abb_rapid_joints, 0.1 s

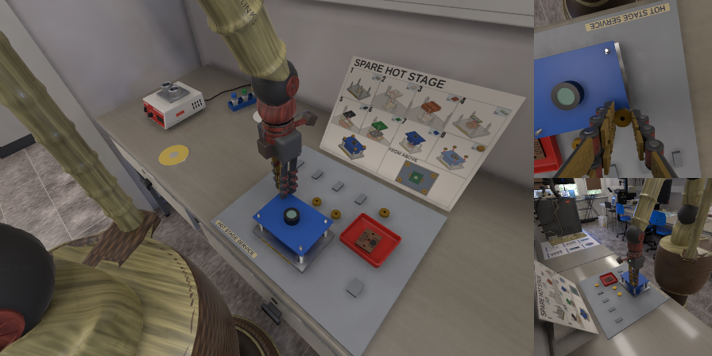R joints -66 8 41 104 0 27 -163, 214 418 117, 0 0 -100, -76 65 0, 22. Torso joints 256. Base. Camera 335 0 615, -25 64 -73, 96 25 -10
MoveAbsJ [-66.2,7.7,41.0,103.9,0.2,27.3,-163.4], vmax, fine, tool0;
g_MoveTo 22.2;
Set_torso [256.1];
Set_base [0.0,0.0,0.0];

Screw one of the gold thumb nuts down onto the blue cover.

MoveAbsJ [-66.1,8.2,41.3,103.8,0.3,26.7,-163.5], vmax, fine, tool0;
g_MoveTo 16.9;
Set_base [0.1,-0.1,0.0];
